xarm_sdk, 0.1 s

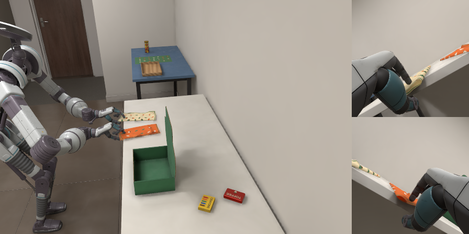R 670 -114 -7, 77 -2 -64, 64 -2 77, 24, tips 21 27 153, 22 88 154, 8 54 93. L 672 121 -5, 76 -1 -65, -65 0 -76, 23, tips 21 -28 153, 22 -87 154, 9 -54 92. Base. Camera 795 -1890 1041, 13 87 -47, 99 -16 -3
right.set_servo_cartesian([670.1, -113.6, -7.1, 129.5, 0.1, 88.5])
right.set_gripper_position(172)
right.move_thumb(21.3, 26.6, 153.2)
right.move_index(22.3, 87.6, 154.4)
right.move_middle(8.5, 54.3, 92.9)
left.set_servo_cartesian([672.2, 121.0, -5.1, -130.5, -0.6, -90.2])
left.set_gripper_position(163)
left.move_thumb(21.4, -27.6, 153.3)
left.move_index(22.3, -87.3, 154.1)
left.move_middle(8.8, -54.3, 92.5)
base.move(0.0, 0.0, 0.0)

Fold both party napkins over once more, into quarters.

right.set_servo_cartesian([671.0, -113.3, -5.2, 129.8, 0.0, 88.6])
right.set_gripper_position(110)
right.move_thumb(22.3, 34.6, 152.2)
right.move_index(23.3, 81.6, 153.4)
right.move_middle(8.5, 54.3, 88.9)
left.set_servo_cartesian([673.4, 120.2, -2.0, -130.3, -0.7, -90.3])
left.set_gripper_position(131)
left.move_thumb(21.4, -29.6, 153.3)
left.move_index(22.3, -87.3, 155.1)
left.move_middle(8.8, -54.3, 93.5)
base.move(0.2, 0.0, 0.0)
